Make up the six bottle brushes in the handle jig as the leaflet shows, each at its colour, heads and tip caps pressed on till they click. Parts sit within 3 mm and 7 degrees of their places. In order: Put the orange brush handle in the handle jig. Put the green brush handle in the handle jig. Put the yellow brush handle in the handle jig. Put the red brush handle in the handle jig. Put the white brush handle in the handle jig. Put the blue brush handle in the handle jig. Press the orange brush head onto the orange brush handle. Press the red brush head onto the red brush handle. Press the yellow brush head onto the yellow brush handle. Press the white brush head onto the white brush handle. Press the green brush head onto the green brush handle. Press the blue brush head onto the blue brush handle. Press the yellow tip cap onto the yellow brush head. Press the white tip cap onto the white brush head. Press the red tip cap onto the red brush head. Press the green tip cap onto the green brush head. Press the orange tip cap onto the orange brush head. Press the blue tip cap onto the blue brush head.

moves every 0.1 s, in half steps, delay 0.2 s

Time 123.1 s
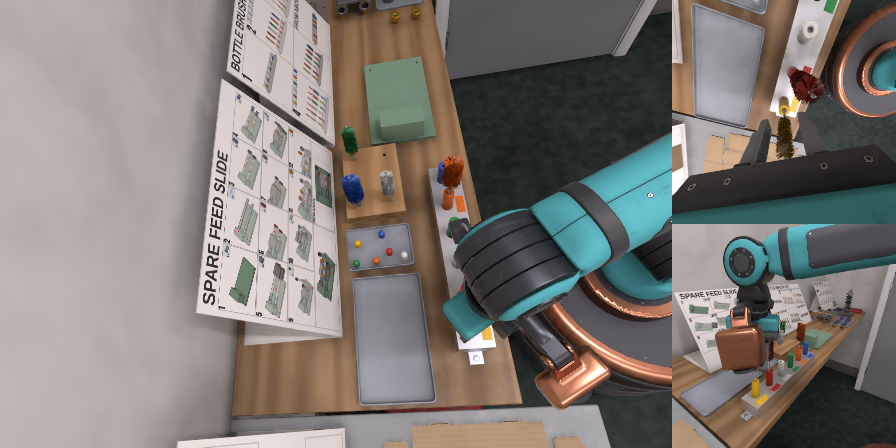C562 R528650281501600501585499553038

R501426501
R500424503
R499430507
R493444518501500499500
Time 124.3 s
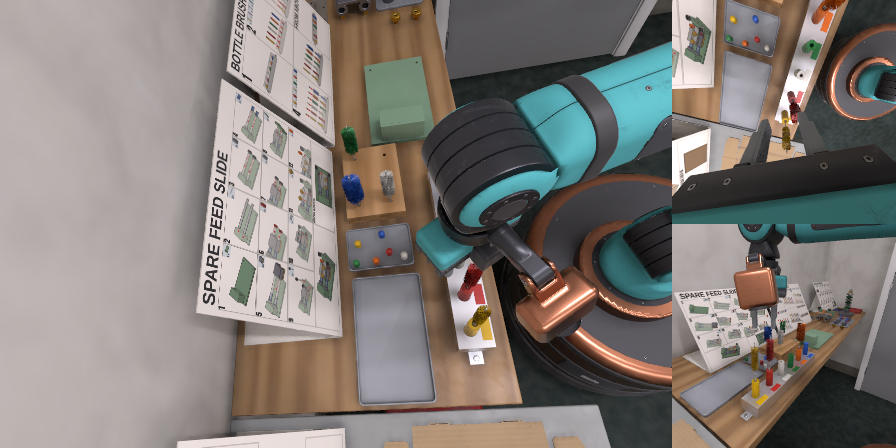C562 R518631304502600500585498553038

R450552633500500503500
R454548620
R461542605
R468534584
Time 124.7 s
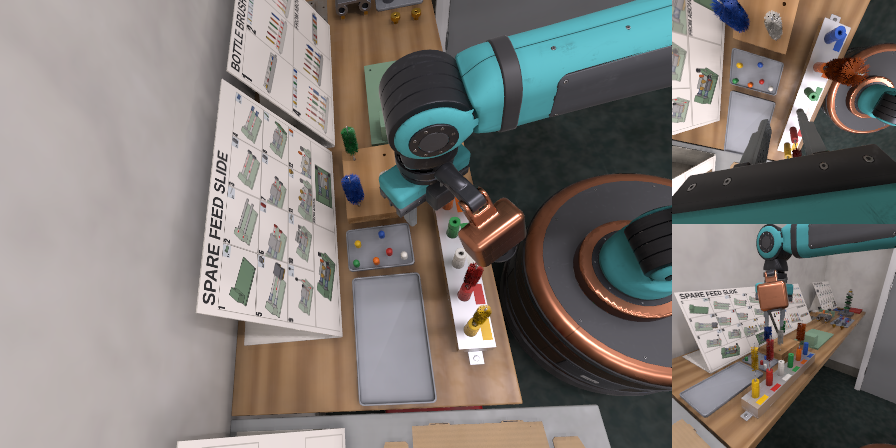C562 R509640327501600499585500553038

R476526564
R483518542
hold
R499502507
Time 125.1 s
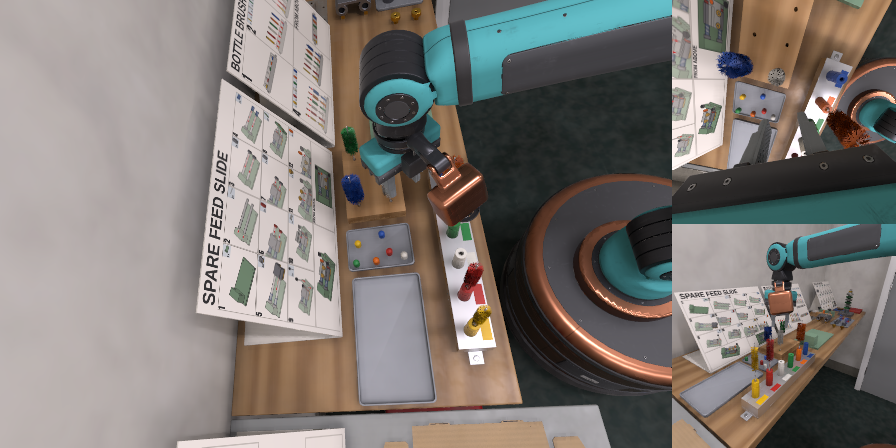C562 R504645339501600500585500553038

hold
R503498500
hold
hold
hold
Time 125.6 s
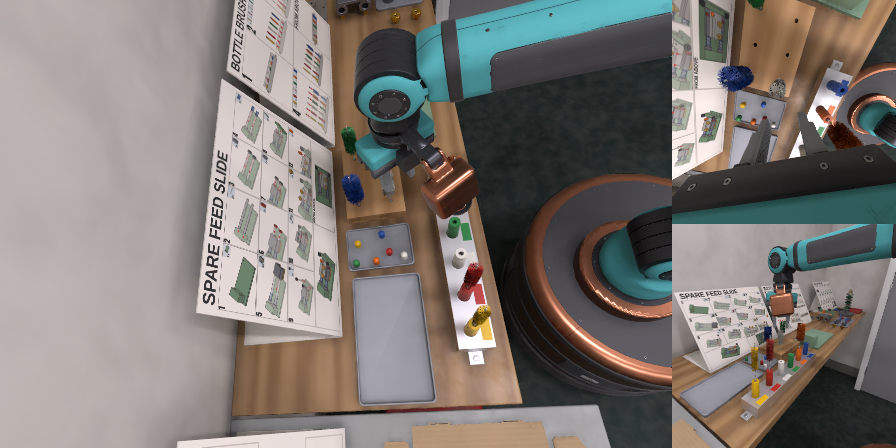C562 R503646340500600500585500553038

hold
R503496497
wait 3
R497520508
R492542517
R486564526
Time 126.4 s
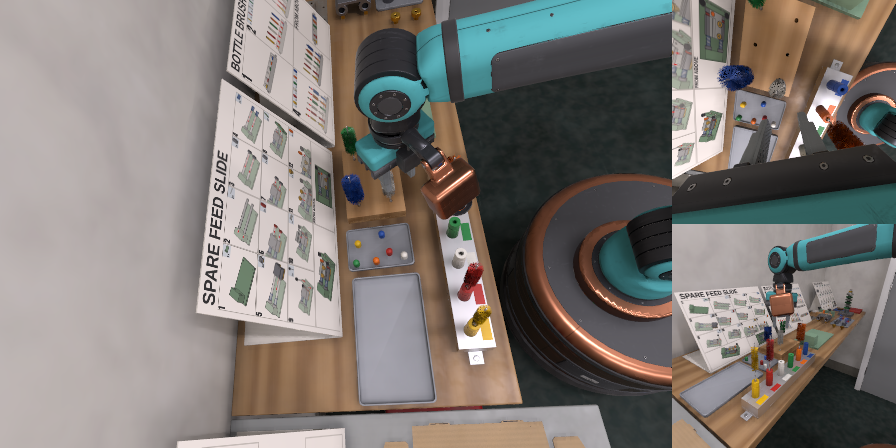C562 R503646340500600500585500553038

R485574530
R486572528
R487562524
R492548517
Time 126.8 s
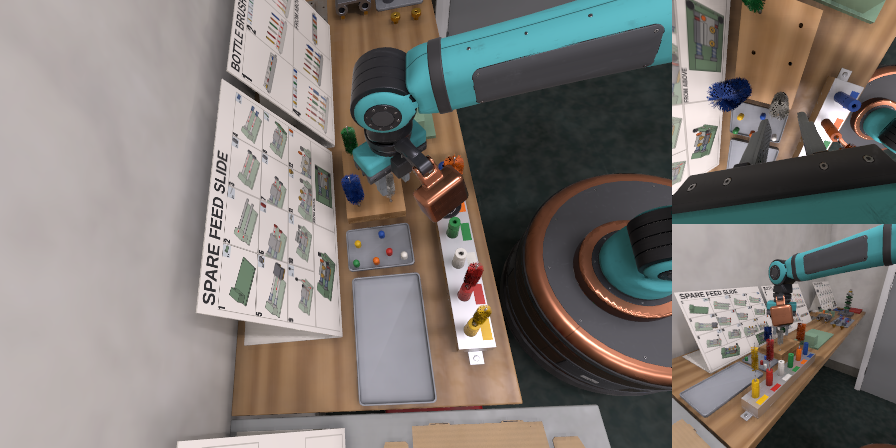C562 R500660345501600500585499553038

R493534513
R499520507
hold
R503500500
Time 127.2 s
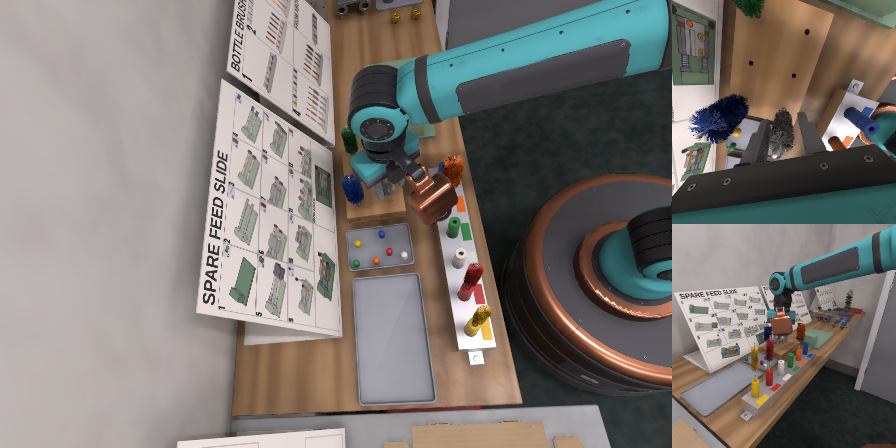C562 R499666348501600500585500553038

hold
hold
R501496499500500500462
hold
hold
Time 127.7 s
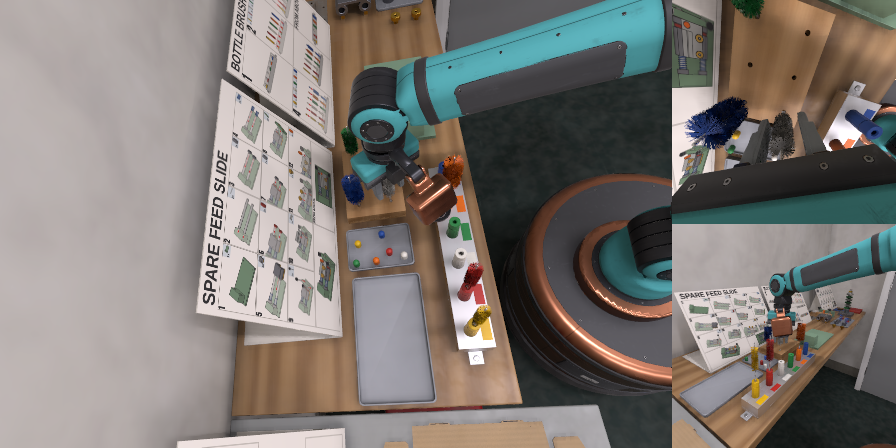C562 R499666348500600500585500553025

hold
R503486500
R503466500
R503446500
R501434499
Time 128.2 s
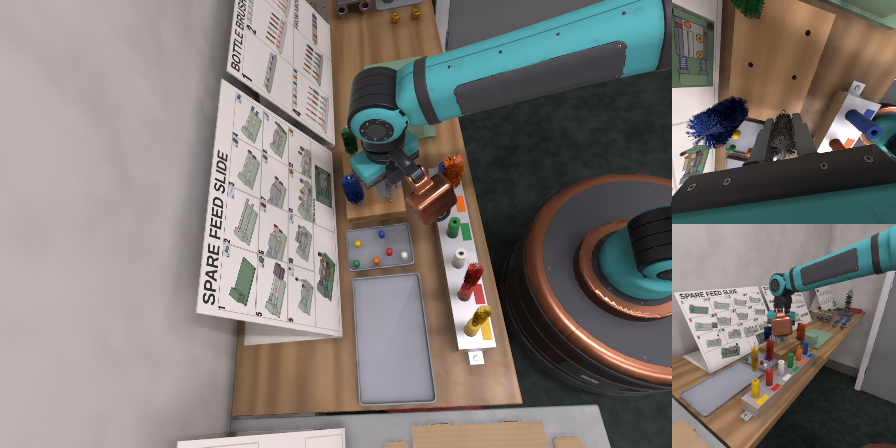C562 R499664348501600500585499553024

R504434496
R507440490
R515448479
R528454466501500501500
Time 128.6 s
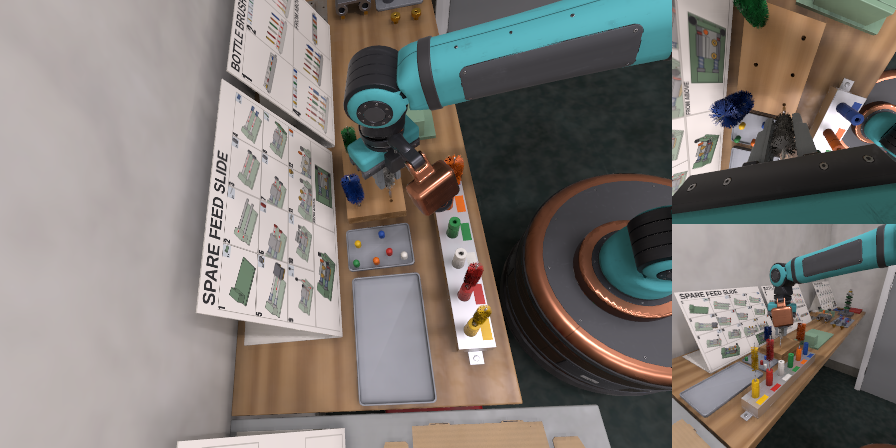C562 R499655347500600500585500553024

R544458445
R559458423
R572460405501500501500
R580462396501500501500
